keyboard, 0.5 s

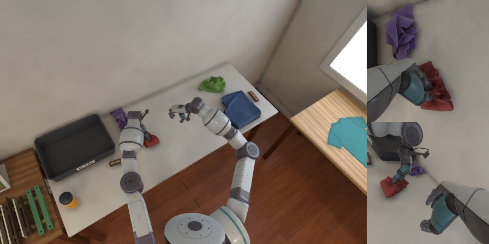R 70 1377 919, 0 100 0, -85 0 52, 50, tips 21 23 153, 29 94 155, 6 93 154. L -147 1503 823, 57 74 -36, 63 -67 -39, 0, tips 19 -41 154, 32 -58 153, 6 -60 153. Base. Camera 1546, 7 84 54, 100 -8 0

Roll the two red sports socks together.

L> a6 f4 w5 e2
